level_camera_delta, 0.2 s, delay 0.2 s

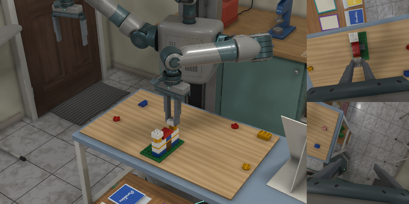R -392 739 1778, 0 100 0, -91 0 41, 128. L 46 889 1332, 0 100 0, -78 0 62, 30. Base. Camera 1009, -2 52 86, 100 3 0

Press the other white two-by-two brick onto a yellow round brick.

R500500500500500500500 L502502500500500500488 B500500500
